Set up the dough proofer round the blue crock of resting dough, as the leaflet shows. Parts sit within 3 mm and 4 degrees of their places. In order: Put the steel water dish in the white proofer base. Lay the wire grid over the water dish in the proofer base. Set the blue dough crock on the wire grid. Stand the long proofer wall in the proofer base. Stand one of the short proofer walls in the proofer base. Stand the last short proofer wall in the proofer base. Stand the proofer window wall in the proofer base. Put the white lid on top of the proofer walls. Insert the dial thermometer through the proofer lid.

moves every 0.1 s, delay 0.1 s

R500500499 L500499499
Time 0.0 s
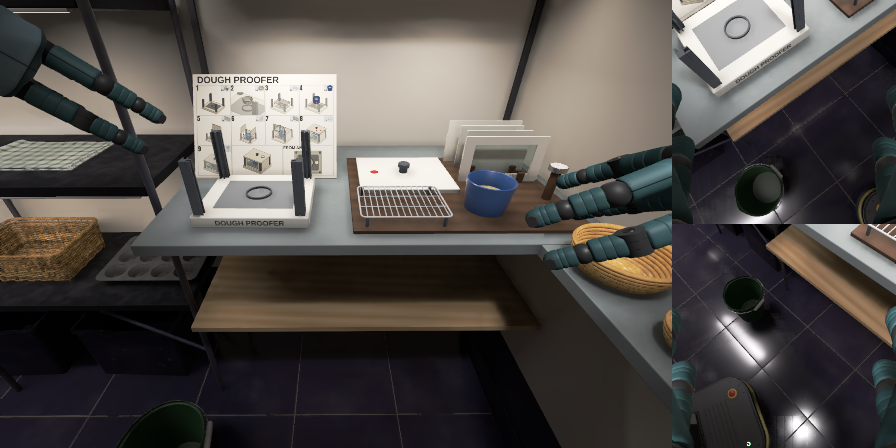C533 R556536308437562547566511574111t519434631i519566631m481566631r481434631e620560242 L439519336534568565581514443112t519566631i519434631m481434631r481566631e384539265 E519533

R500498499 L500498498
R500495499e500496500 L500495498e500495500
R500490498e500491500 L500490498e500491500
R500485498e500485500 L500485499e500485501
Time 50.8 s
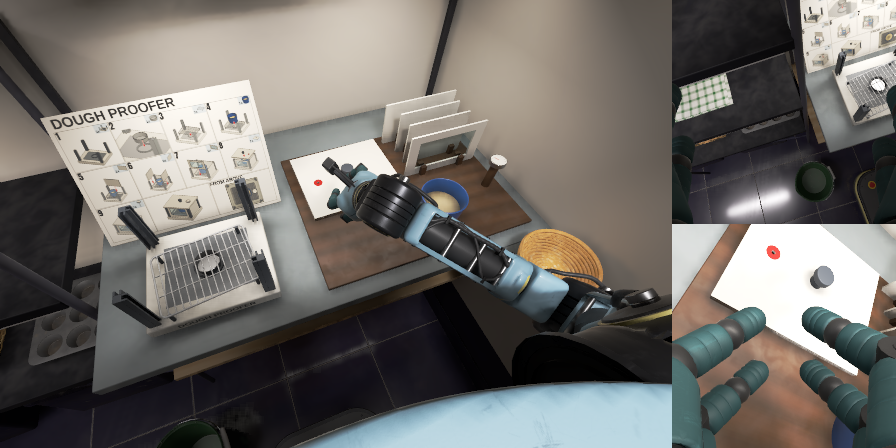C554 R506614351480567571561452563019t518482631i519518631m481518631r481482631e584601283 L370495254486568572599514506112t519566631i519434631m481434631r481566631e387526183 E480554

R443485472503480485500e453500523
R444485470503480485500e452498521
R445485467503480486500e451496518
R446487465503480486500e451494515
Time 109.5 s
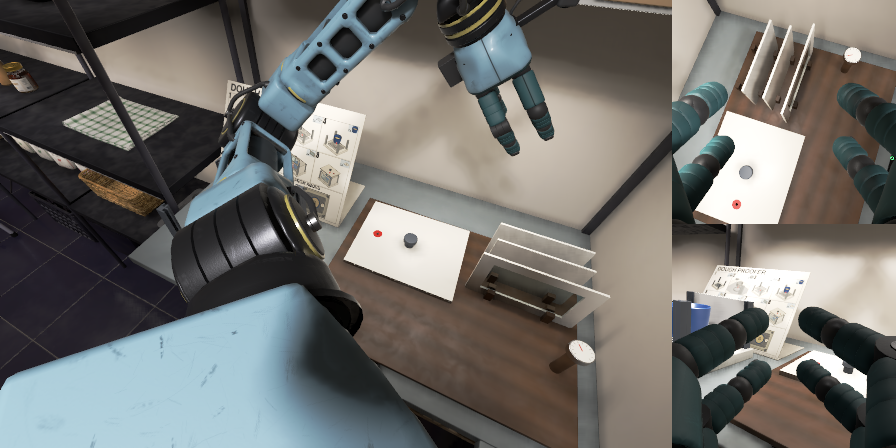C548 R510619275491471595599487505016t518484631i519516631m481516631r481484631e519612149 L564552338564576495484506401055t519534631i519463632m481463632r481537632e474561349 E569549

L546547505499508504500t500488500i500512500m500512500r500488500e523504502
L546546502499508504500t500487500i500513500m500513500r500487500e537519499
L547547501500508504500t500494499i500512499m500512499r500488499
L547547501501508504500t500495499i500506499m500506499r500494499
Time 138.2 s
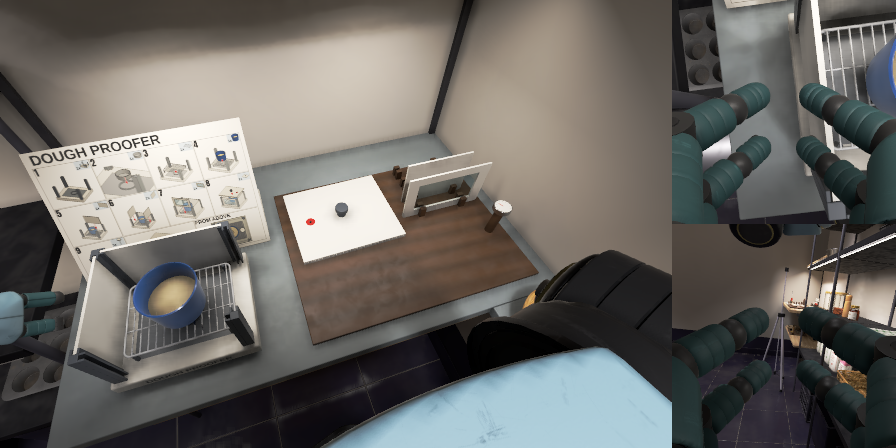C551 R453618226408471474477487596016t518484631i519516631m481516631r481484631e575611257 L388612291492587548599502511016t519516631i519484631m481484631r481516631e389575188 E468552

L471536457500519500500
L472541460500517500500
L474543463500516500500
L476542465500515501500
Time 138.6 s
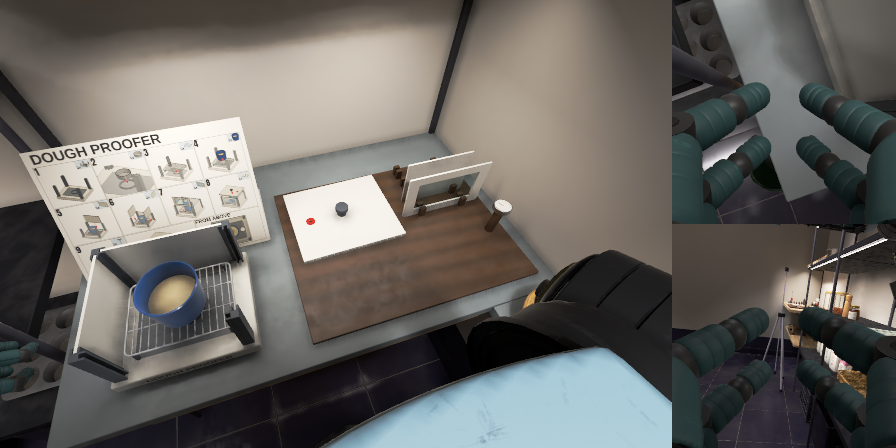C551 R453618226408471474477487596016t518484631i519516631m481516631r481484631e575611257 L378626277503587549600502490016t519516631i519484631m481484631r481516631e389565176 E468552

L480537470500513501500
L484531475500510501500
L490520484500507501500
hold
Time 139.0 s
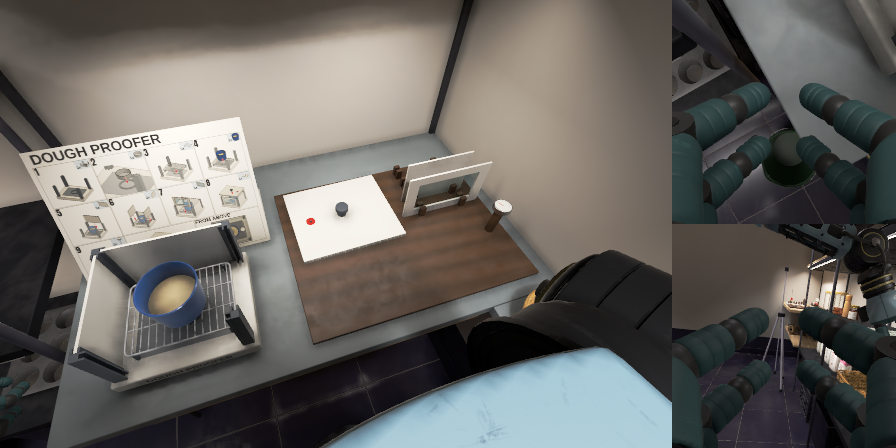C551 R454618226408471474477487597016t518484631i519516631m481516631r481484631e575611257 L372636269509587549598503478016t519516631i519484631m481484631r481516631e389563173 E468552

hold
hold
hold
hold
R501497502503500502500
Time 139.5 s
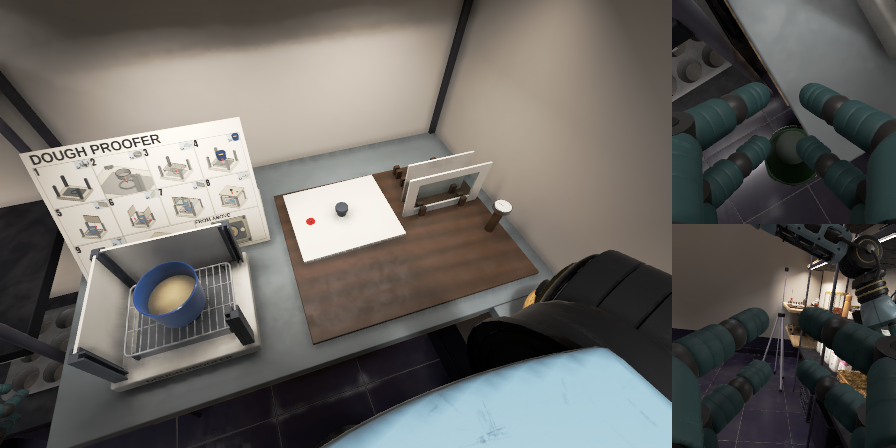C551 R453618226408471474477487597016t518484631i519516631m481516631r481484631e575611257 L372638268509587549597503476016t519516631i519484631m481484631r481516631e389563173 E468552

R501492509510500506500
R500484520521499513500
R500475530533499521500 L501499500
R502467537546498529500
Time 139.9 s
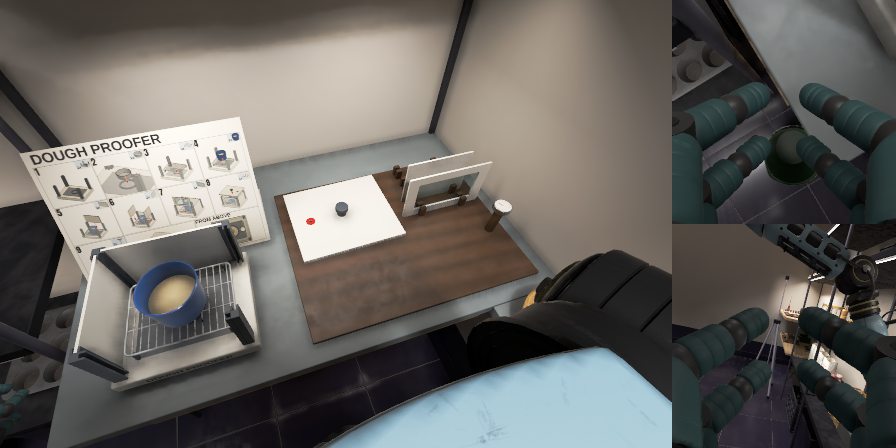C551 R453615230411467469479471593016t518484631i519516631m481516631r481484631e575611261 L372638268509587549597503476016t519516631i519484631m481484631r481516631e389563173 E468552

R506461540557496536500e486495561
R511459540566494542500
R515461539573492545500
R519467540578489547500
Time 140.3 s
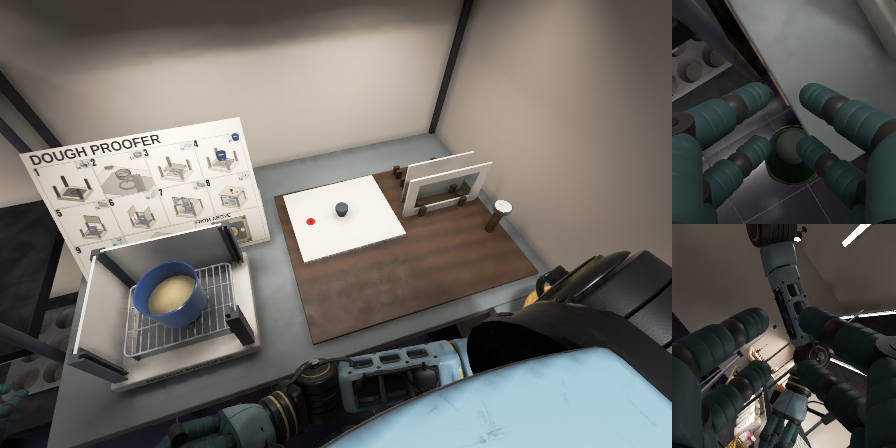C551 R456602242428463441500415553016t518484631i519516631m481516631r481484631e571610280 L371638267509587548597503476016t519516631i519484631m481484631r481516631e389563173 E468552

R521475542582487546500
R521482547582485543500
R519487552580484539500
R516488557576485533500
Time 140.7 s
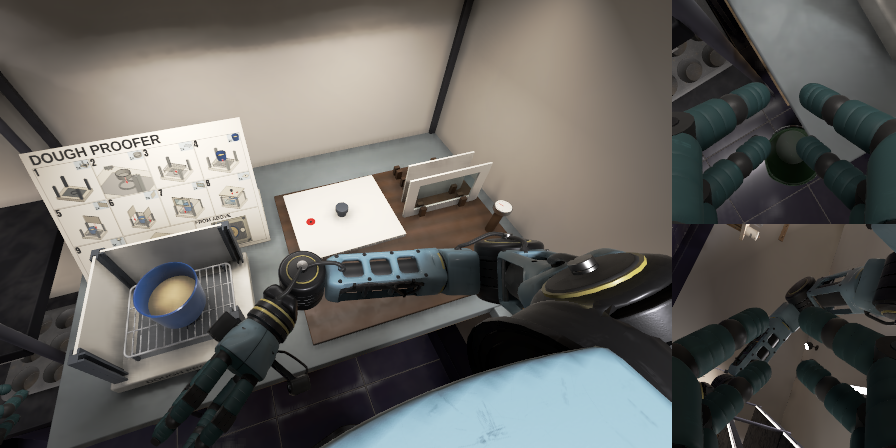C551 R463595258451510413552424461016t518484631i519516631m481516631r481484631e566594310 L372638267509587548597503476016t519516631i519484631m481484631r481516631e390563172 E468552

R513487559570487527500
R510485556560489521500
R508485549549492515500
R506487537535494510500
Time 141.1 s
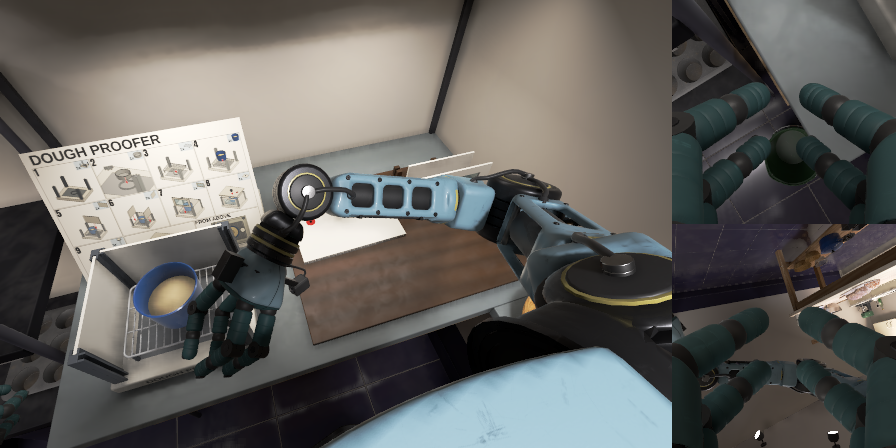C551 R466592275453553429572477435016t518484631i519516631m481516631r481484631e567581320 L372638267509587548597503476016t519516631i519484631m481484631r481516631e389563172 E468552

R504491523521497506500e502480509
Re501488505
R502498503504500501500
hold
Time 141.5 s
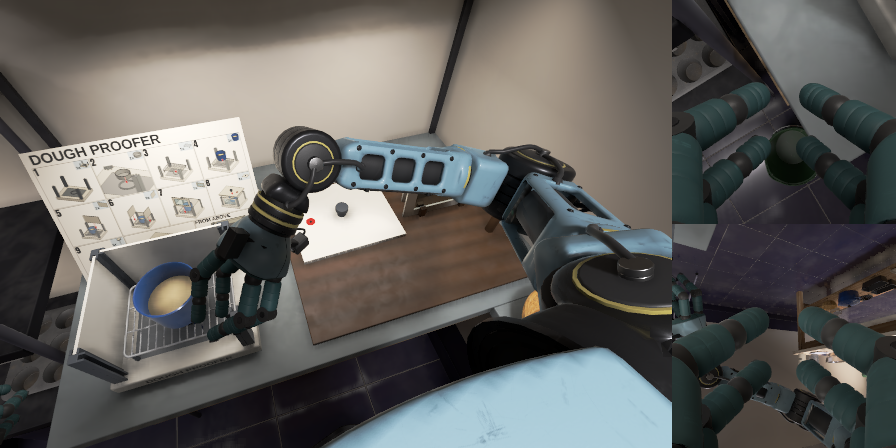C551 R467589284451566442576499435016t518484631i519516631m481516631r481484631e568573324 L372638267509587548597503476016t519516631i519484631m481484631r481516631e389563172 E468552

hold
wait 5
R502502501501500499500
R508516514508500494500
R524543544522502485500
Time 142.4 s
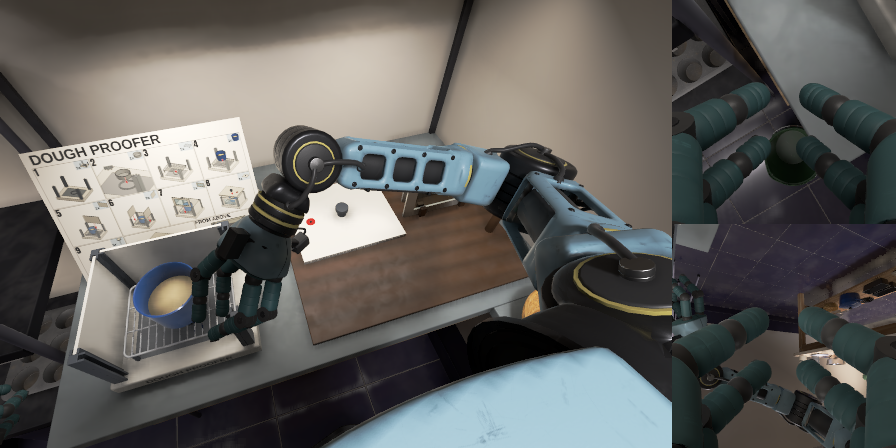C551 R467590284452567443575499434016t518484631i519516631m481516631r481484631e568572324 L372638267509587548597503476016t519516631i519484631m481484631r481516631e389563172 E468552

R551569587538504471500e518475503
R588578629552507456500e528464502
R627563657558511444500e533457499
R655532658556515438500e535460494
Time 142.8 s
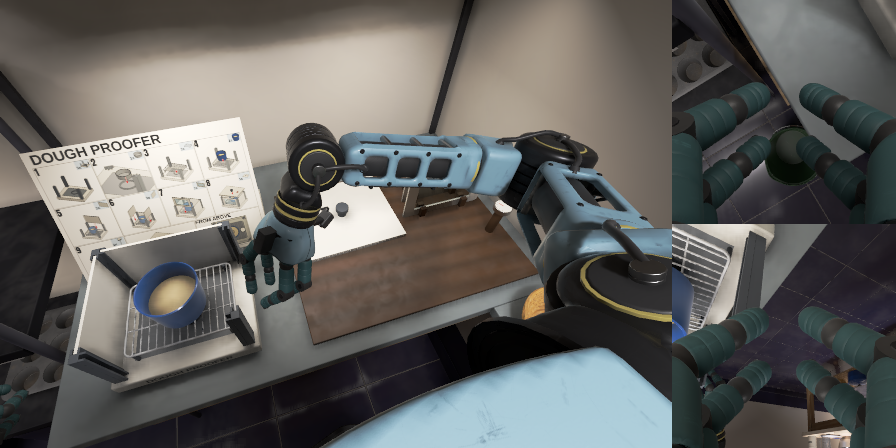C551 R481610308472592473573503432016t518484631i519516631m481516631r481484631e573566325 L372638267509587549597503476016t519516631i519484631m481484631r481516631e390563172 E468552

R659499632548518440500e531466491
R634480592536517451500e525477490
R589478551523513467500e516485493
R545486522512507482500
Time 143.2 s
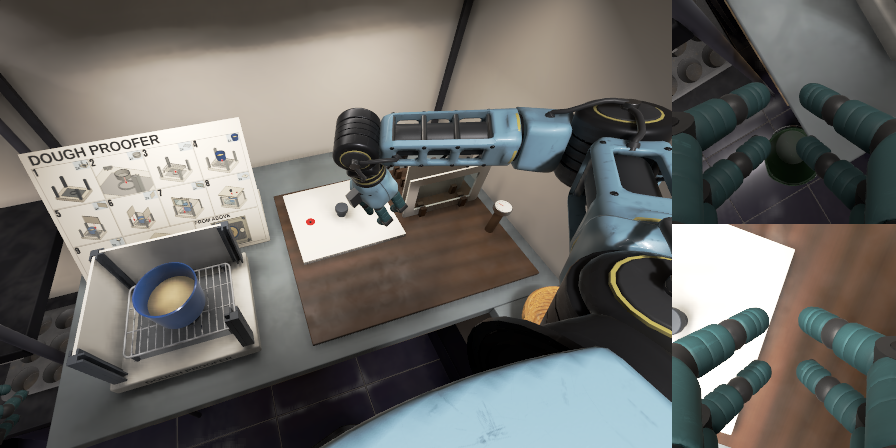C552 R531616355535590526561500421016t518484631i519516631m481516631r481484631e585554321 L371638267509587548597503476016t519516631i519484631m481484631r481516631e389563172 E468552

R517494507
hold
hold
hold
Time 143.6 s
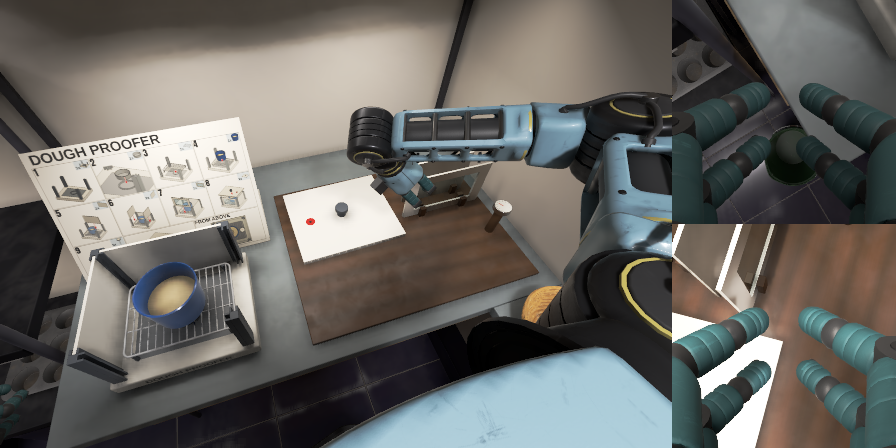C551 R542612362550581532556499417016t518484631i519516631m481516631r481484631e587552321 L371638267509587548597503476016t519516631i519484631m481484631r481516631e389563172 E468552

R508499509500503501500
R515499521499506502500
R523498533499509503500
R528498542499510504500
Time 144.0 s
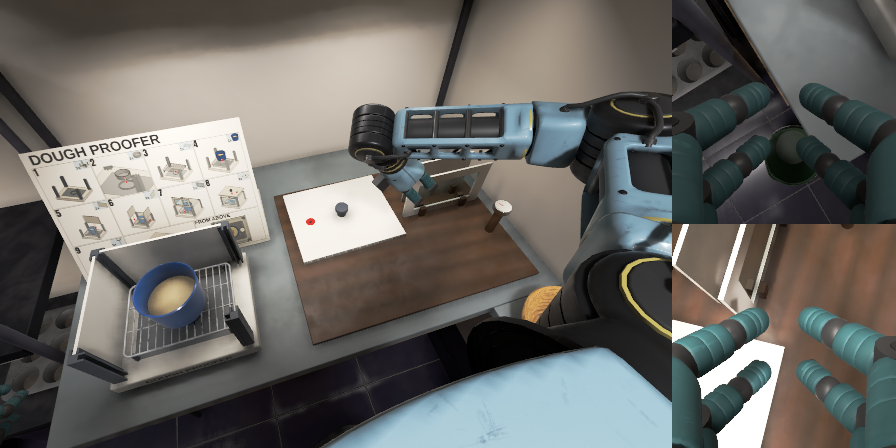C551 R545612366550581529552499415016t518484631i519516631m481516631r481484631e587552320 L371638267509587548597503476016t519516631i519484631m481484631r481516631e389563172 E468552

R533498548499511505500
R536498552499511505500
R537498554499511504500
R536498553499510504500
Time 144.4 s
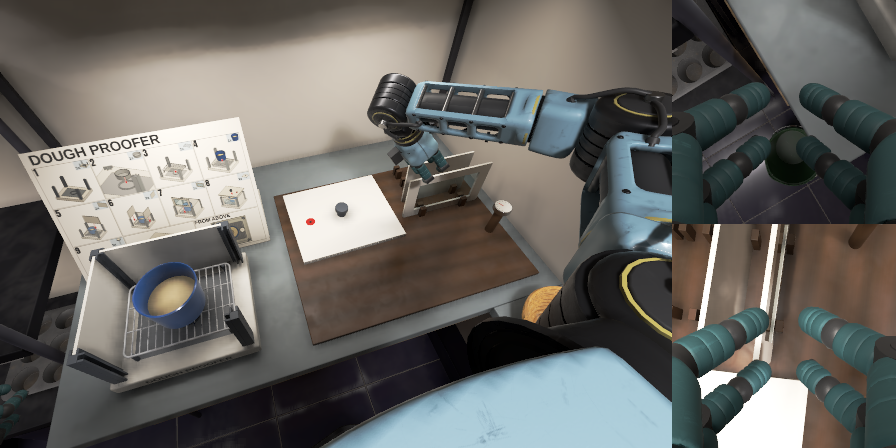C551 R556612382549584521540499409016t518484631i519516631m481516631r481484631e585552321 L371638267509587548597503476016t519516631i519484631m481484631r481516631e389563172 E468552

R534500549500508503500
R530503543501506503500
R521511530
R512518517
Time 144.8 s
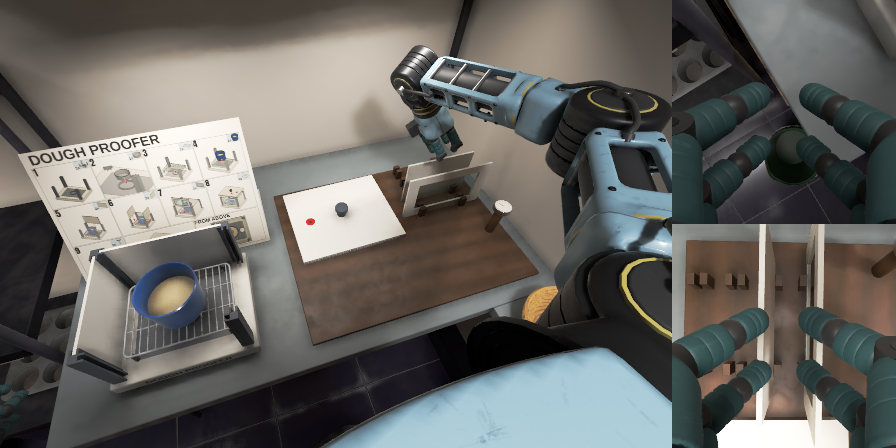C552 R565612396548586515532499405016t518484631i519516631m481516631r481484631e580552324 L371638267509587548597503476016t519516631i519484631m481484631r481516631e389563172 E468552

R506516507501500500500
hold
hold
hold
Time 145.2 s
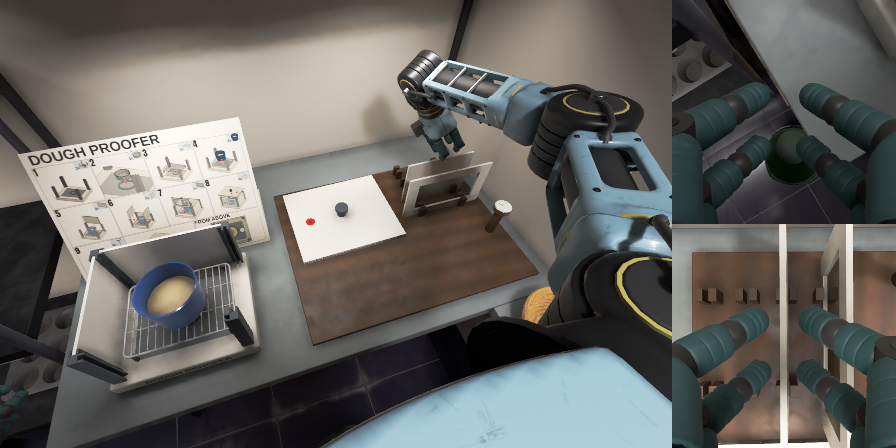C552 R569617401548587515531500405016t518484631i519516631m481516631r481484631e576555325 L371638267509587548597503476016t519516631i519484631m481484631r481516631e389563172 E468552

hold
hold
hold
R499499499
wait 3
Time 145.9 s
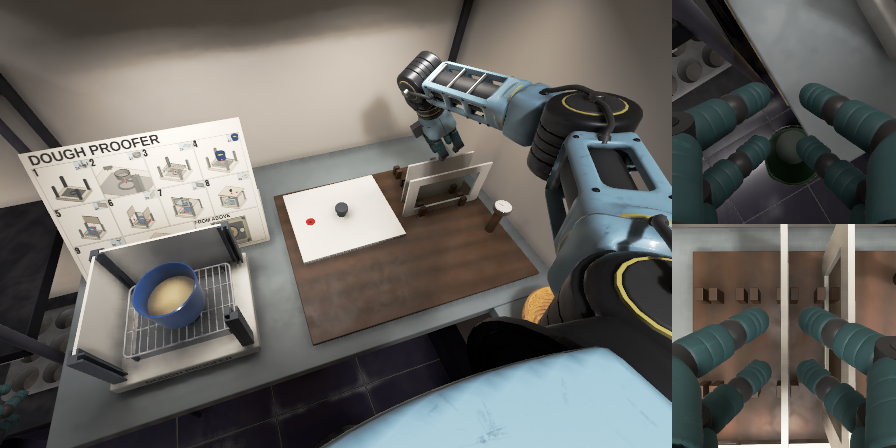C552 R568617401548587515531500405016t518484631i519516631m481516631r481484631e576555325 L371638267509587548597503476016t519516631i519484631m481484631r481516631e389563172 E468552

hold
R500507498
R500513498
R500518498
R501518499500501500500
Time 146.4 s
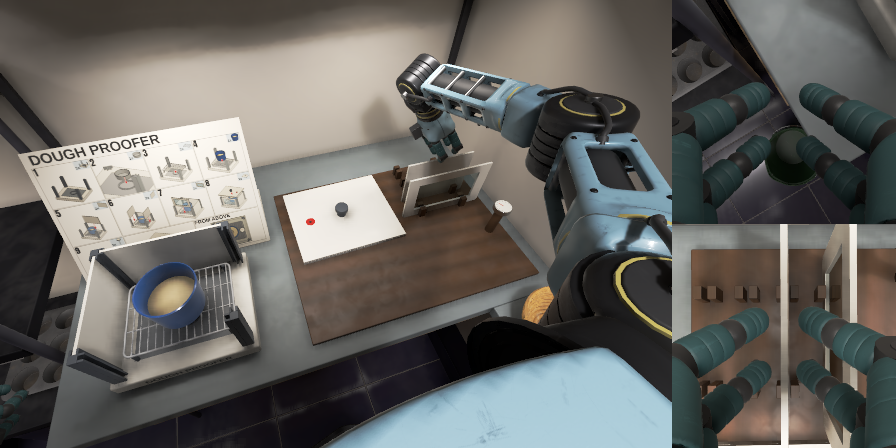C551 R568620401548587515531500405016t518484631i519516631m481516631r481484631e575556326 L371638267509587548597503476016t519516631i519484631m481484631r481516631e389563172 E468552

R501517499
R501514499
R501511498
R501509498
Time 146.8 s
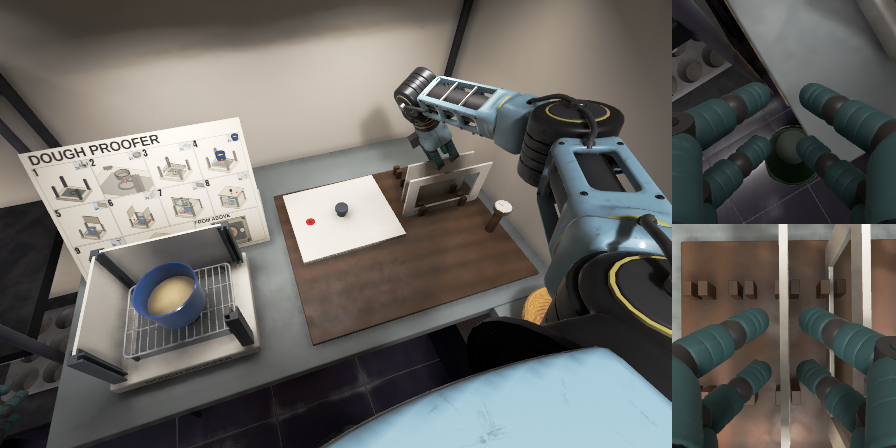C552 R568626401548587515530500405016t518484631i519516631m481516631r481484631e574558326 L371638267509587548597503476016t519516631i519484631m481484631r481516631e389563172 E468552

hold
R500502499
hold
hold
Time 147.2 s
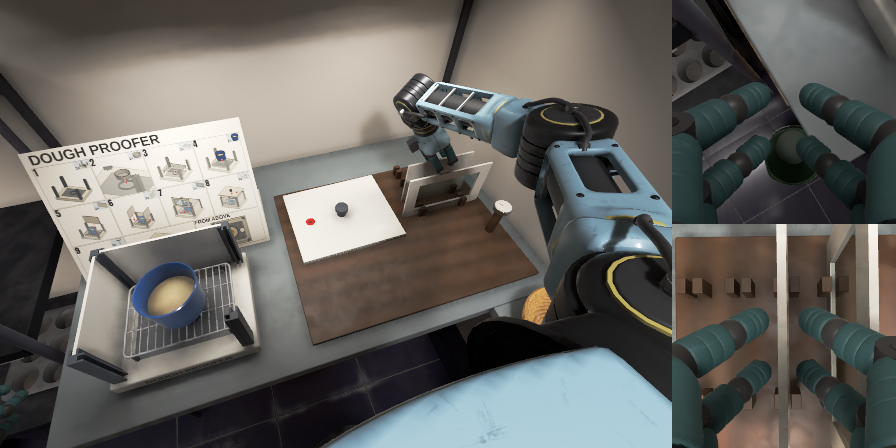C552 R568628401548587515530500405016t518484631i519516631m481516631r481484631e573559326 L371638267509587548597503476016t519516631i519484631m481484631r481516631e389563172 E468552

Rt500504500i500496500m500495500r500505500
hold
Rt500504500i500496500m500495500
Rt500504500i500496500m500495500r500505500
Rt500504500i500496500m500495500r500505500
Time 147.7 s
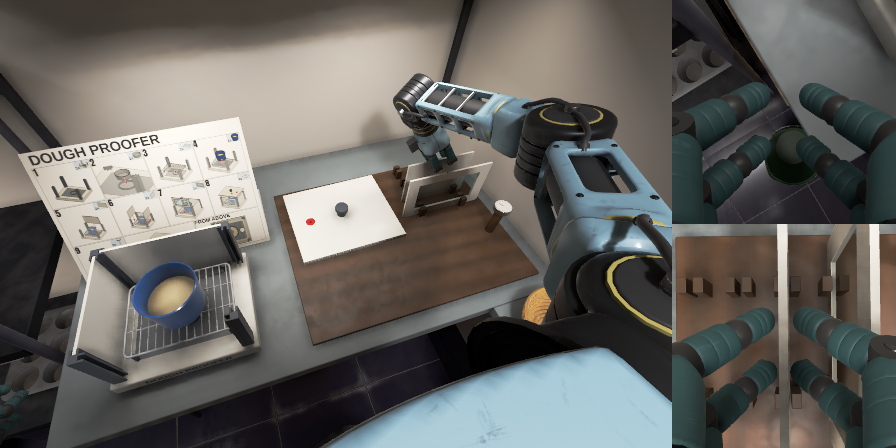C552 R568628401548587515530500405008t518488631i519513631m481511631r481488631e573559326 L371638267509587548597503476016t519516631i519484631m481484631r481516631e389563172 E468552

Rt500504500i500496500m500495500r500505500
Rt500499500i500496500m500500499r500501500
R501500499t500501499i500499499m500497498r500502499
Rt500508496i500489495m500486493r500512494
Rt500516493i500480489m500476488r500523488
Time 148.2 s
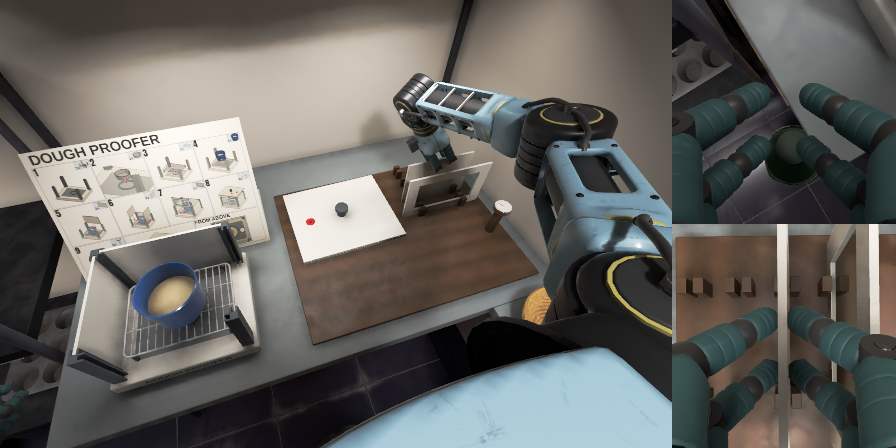C551 R568628401548587515530500405003t518490631i519509631m481510631r481491632e573559326 L371638267509587548597503476016t519516631i519484631m481484631r481516631e389563172 E468552

R500498499t500519490i500474484m500471483r500528483
R500488499i500475485
R500477499t500517491
R500469498
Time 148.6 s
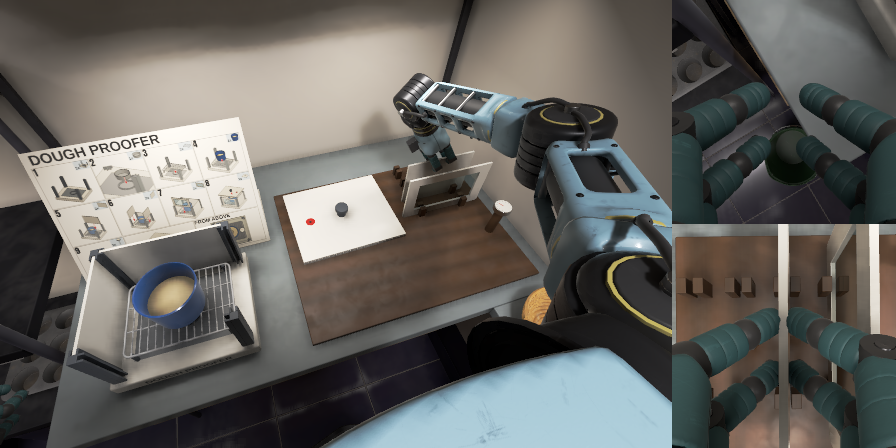C552 R568627401548587515530500405000t518492630i519507630m481508631r481493631e573558326 L371638267509587548597503476016t519516631i519484631m481484631r481516631e389563172 E468552

R497468497501499500500
R485472496500495500500
R471479493500491500500
R456484490500487500500
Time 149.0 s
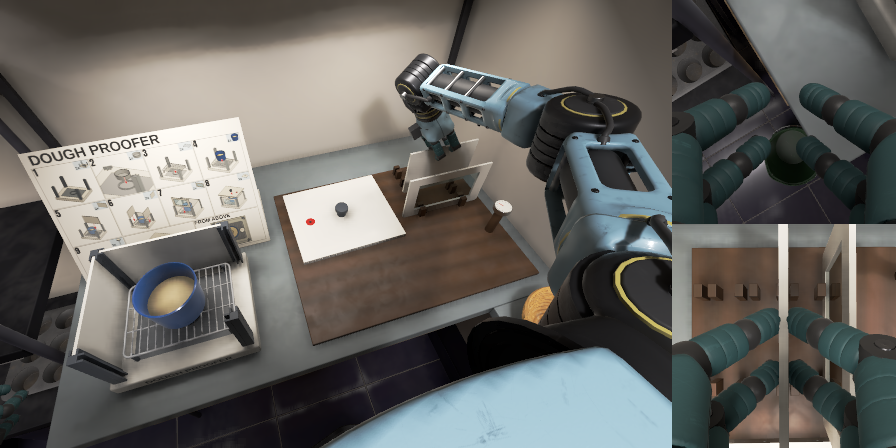C552 R565616400547587517533500406000t518492630i519507630m481508631r481493631e576554325 L371638267509587548597503476016t519516631i519484631m481484631r481516631e389563172 E468552

R445486486500484500500e492493504
R440486483500482500500
R438486480500480500500
R438485478500479500500
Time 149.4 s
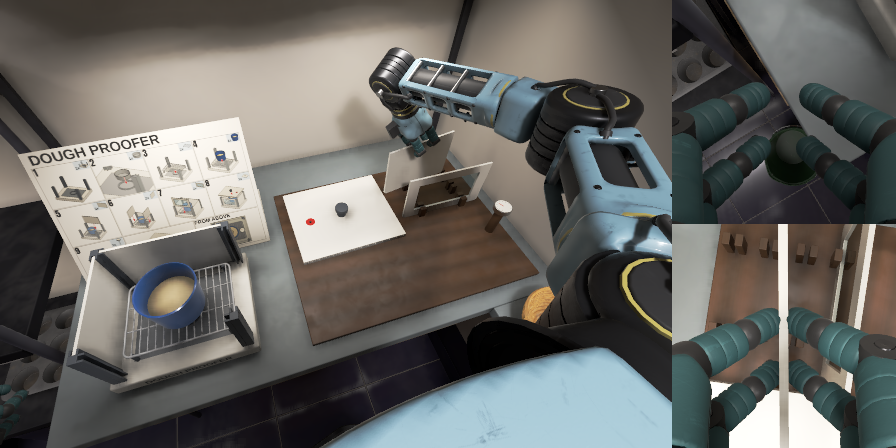C552 R550612397544586524548500412000t518492630i519507630m481508631r481493631e575553326 L371638267509587548597503476016t519516631i519484631m481484631r481516631e389563172 E468552

R438486475499479500500
R438486473499479500500
R439486472500479500500
R441485469500479501500
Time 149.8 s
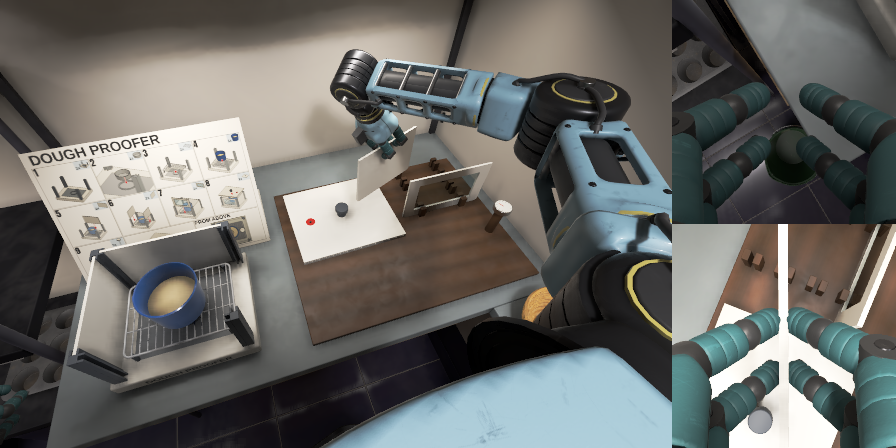C552 R529608390537586534567500426000t518493630i519507630m481508631r481493631e571551328 L372638267509587548597503476016t519516631i519484631m481484631r481516631e389563172 E468552

R442485467500479501500
R444485465499479501500
R446486463499479500500
R447486460500479500500e477494504
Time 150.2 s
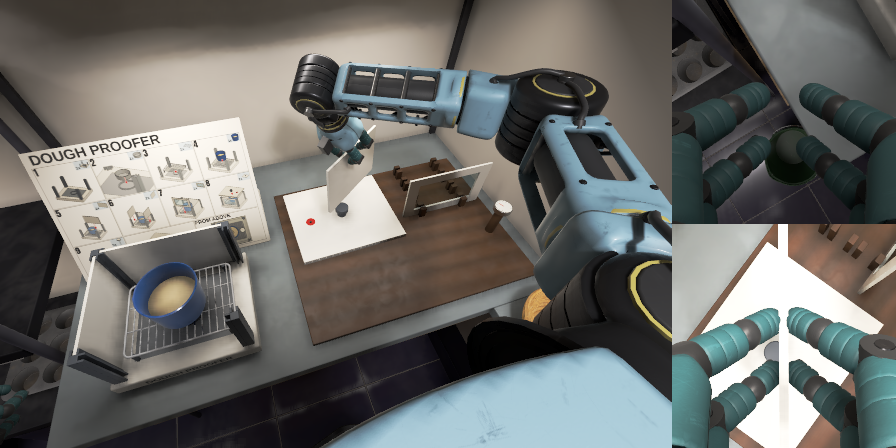C552 R508603379528586542584500445000t518493630i519507630m481508631r481493631e565550329 L372638267509587548597503476016t519516631i519484631m481484631r481516631e389563172 E468552

R448486458500478500500e475492504
R450486456500478500500
R452486455499479500500
R454485452499479500500
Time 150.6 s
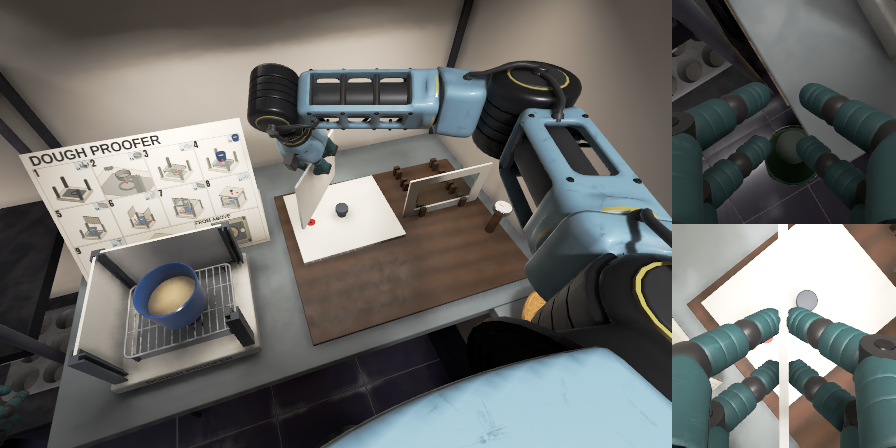C551 R488598364515586548596500471000t518493630i519507630m481508631r481493631e555548331 L372638267509587548597503476016t519516631i519484631m481484631r481516631e389563172 E468552

R456485451499479501500
R458486449500479501500
R460486448500479501500
R462486447500479500500
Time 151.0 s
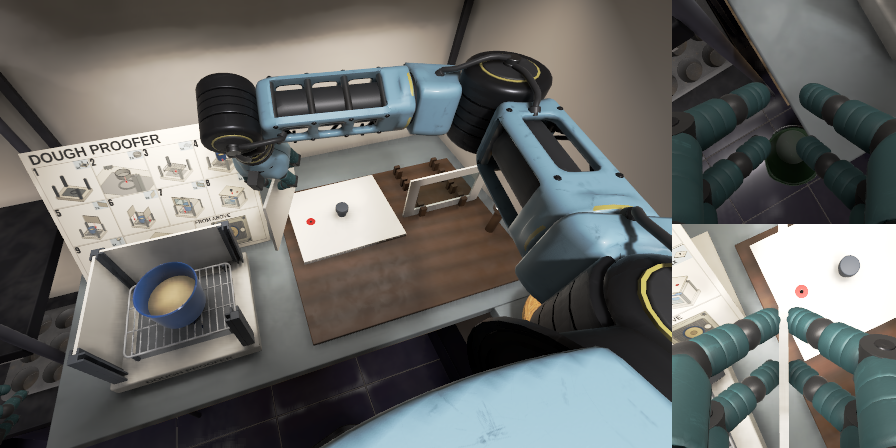C551 R472593348503586550600500495000t518493630i519507630m481508631r481493631e545546331 L372638267509587548597503476016t519516631i519484631m481484631r481516631e390563172 E468552

R464486446499480500500
R468487448499482500500
R472489452499484500500
R479492461500486501500
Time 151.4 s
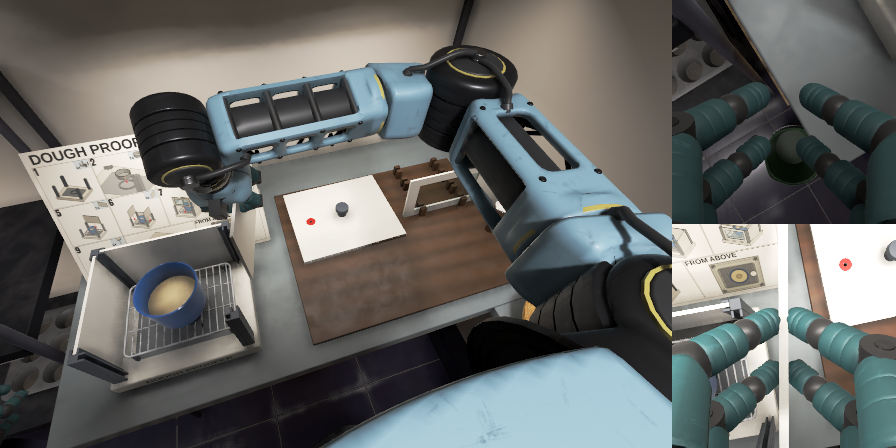C551 R461589332493586550599499515000t518493630i519507630m481508631r481493631e537544330 L372638267509587548597503476016t519516631i519484631m481484631r481516631e390563172 E468552

R485495470500489501500
R492497482
R497499491
hold
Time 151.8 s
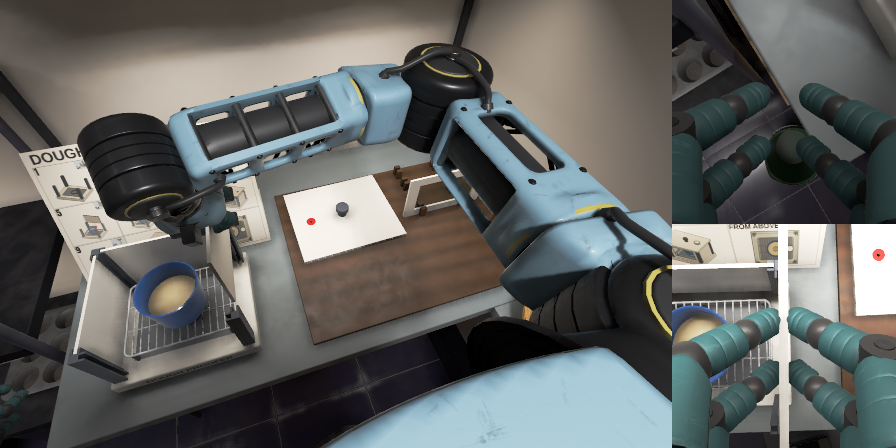C551 R454587321486586548596500528000t518493630i519507630m481508631r481493631e531543328 L372638267509587548597503476016t519516631i519484631m481484631r481516631e390563172 E468552

hold
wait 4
R503499500
hold
hold
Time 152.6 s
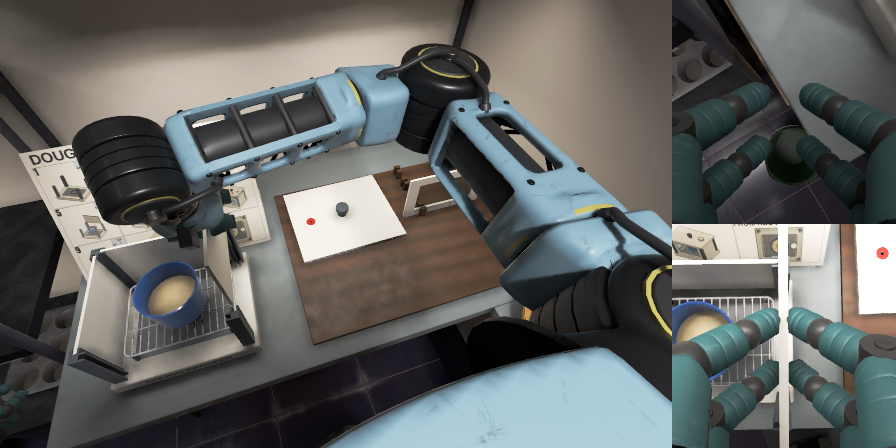C551 R454587321486587548596500529000t518493630i519507630m481508631r481493631e531543328 L372638267509587548597503476016t519516631i519484631m481484631r481516631e390563172 E468552

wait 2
R502503499499500501500t500516492i500475484m500473484r500527483
R502507499
R502510499
R502511499
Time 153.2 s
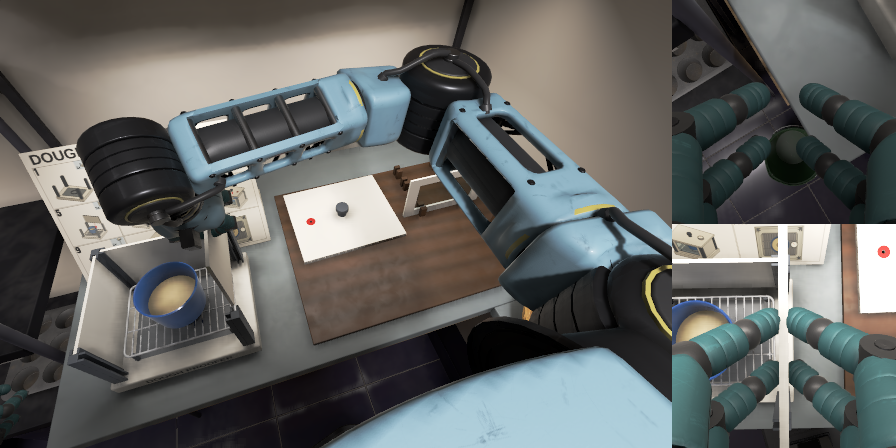C551 R454589320485587547596501529000t518492630i519507630m481508631r481493631e531544328 L372638267509587548597503476016t519516631i519484631m481484631r481516631e390563172 E468552

R502511499
R502510499
R502507499
hold
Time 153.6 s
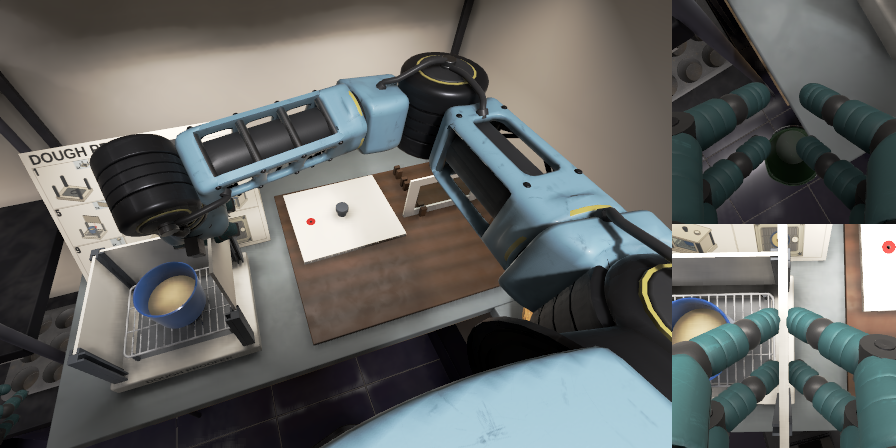C551 R454592320485587547596501529000t518492630i519507630m481508631r481493631e531546328 L372638267509587548597503476016t519516631i519484631m481484631r481516631e390563172 E468552

hold
hold
hold
R502507499
R501514499
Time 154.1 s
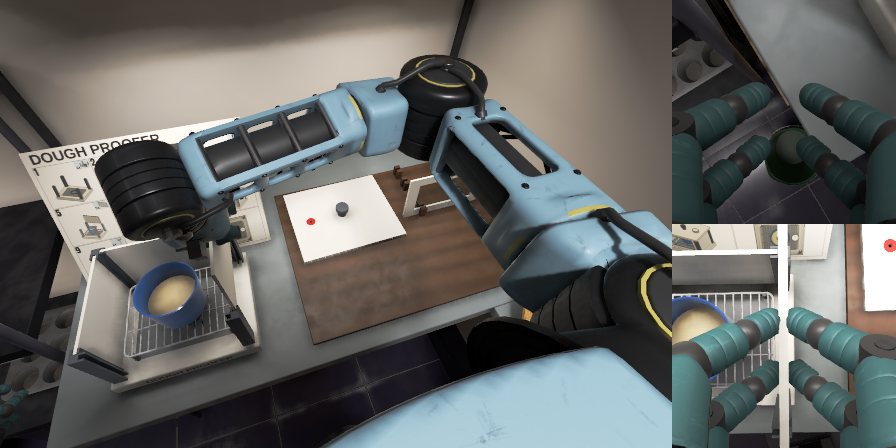C551 R454593320485587547596501529000t518492630i519507630m481508631r481493631e531546328 L372638267509587548597503476016t519516631i519484631m481484631r481516631e390563172 E468552

R501523499
R502527500500500501500
R502532500
R502534500
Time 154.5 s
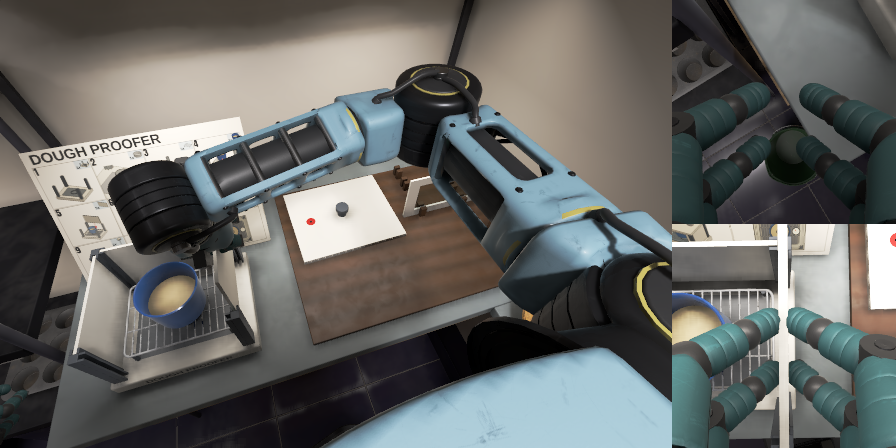C551 R454601320485587547596501529000t518492630i519507630m481508631r481493631e531550328 L372638267509587548597503476016t519516631i519484631m481484631r481516631e390563172 E468552

R502535499
R502534499
R502530499
R502527499
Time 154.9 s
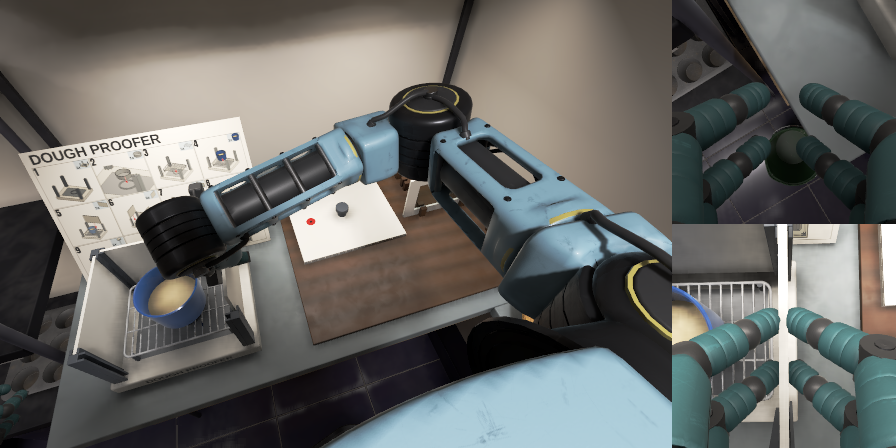C551 R454613320484587547596501529000t518492630i519507630m481508631r481493631e531556327 L372638267509587548597503476016t519516631i519484631m481484631r481516631e390563172 E468552

R502523499
R502519499
R502514499
R502510499
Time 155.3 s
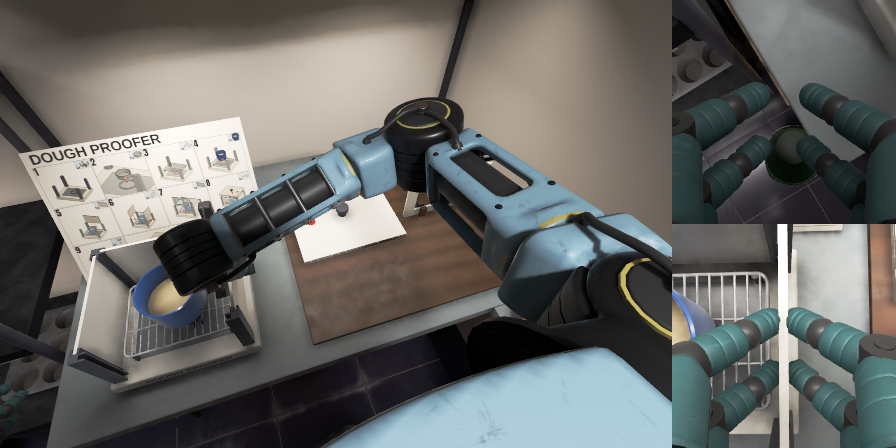C551 R454620320484587547596502529000t518492630i519507630m481508631r481493631e531559327 L372638267509587548597503476016t519516631i519484631m481484631r481516631e390563172 E468552

R501506500
R501502500
hold
hold
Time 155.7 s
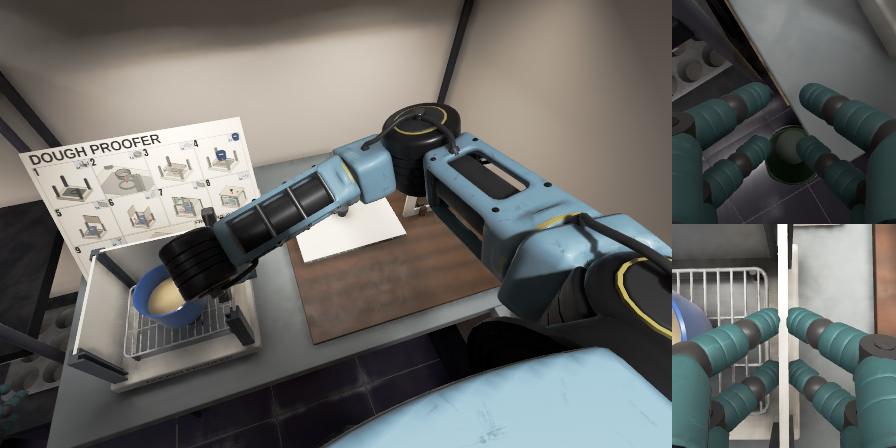C551 R454623320484587547596502529000t518492630i519507630m481508631r481493631e531560327 L372638267509587548597503476016t519516631i519484631m481484631r481516631e390563172 E468552

Rt500508496i500486493m500485493r500515492
Rt500499500i500500501m500501500r500501500
Rt500498500i500502500m500502500r500498500
Rt500496500i500504500m500504500r500496500
Rt500494500i500506499m500506499r500493499
Rt500494501i500507500m500506500r500493500
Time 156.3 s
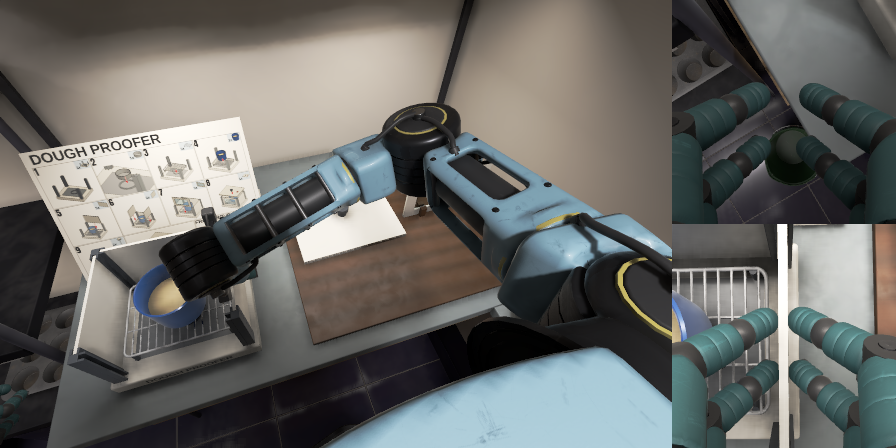C551 R454623320484587547596502529008t518487630i519512630m481512631r481488631e531560327 L372638267509587548597503476016t519516631i519484631m481484631r481516631e390563172 E468552

Rt500497500i500504500m500504500r500496500
Rt500499500
R502493499
R502483499
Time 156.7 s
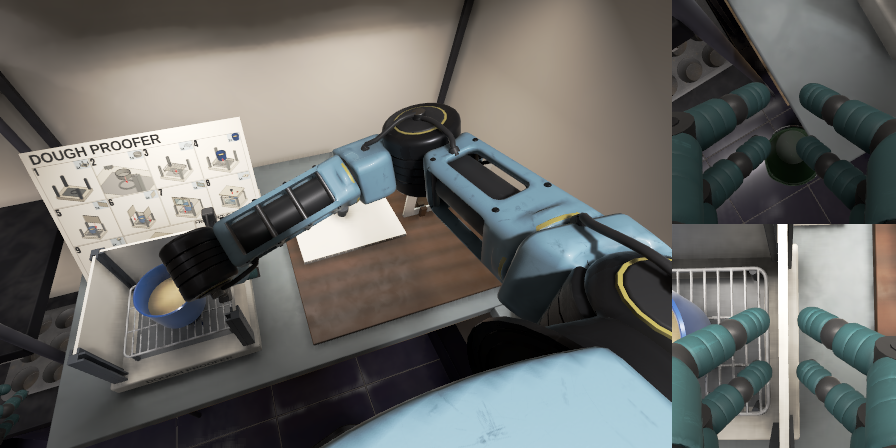C551 R454623320484587547596502529015t518484631i519516630m481516631r481484631e531560327 L372638267509587548597503476016t519516631i519484631m481484631r481516631e390563172 E468552

R503474502
R505471505500502500500
R511476514500505500500
R520485527501510500500
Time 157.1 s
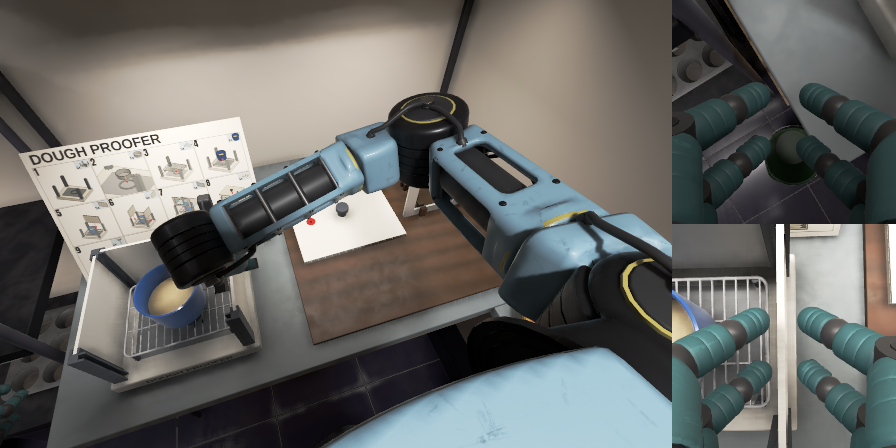C551 R455615321485587547596502528015t518484631i519516630m481516631r481484631e532557328 L372638267509587548597503476016t519516631i519484631m481484631r481516631e390563172 E468552

R529493539501514500500
R537497547502518500500
R543498551503521500500
R546499552503522500500
